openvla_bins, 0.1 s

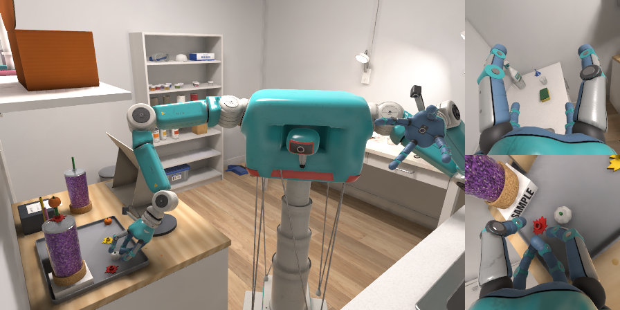R -346 315 970, -62 78 -4, 64 53 55, 14, tips 0 -41 123, 17 0 123, 0 -14 107, -17 0 123. L 374 -33 641, -71 30 -63, -67 -55 50, 126, tips 0 73 123, 73 0 123, 0 -73 123, -73 0 123. Base. Camera 674, 1 -94 -34

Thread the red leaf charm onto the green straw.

127 129 127 128 128 128 25 128 128 128 128 128 128 128 127 127 128 128 128 128 128 128 128 128 128 255 128 128 128 128 128 128 128 128 128 128 128 128 128 128 128
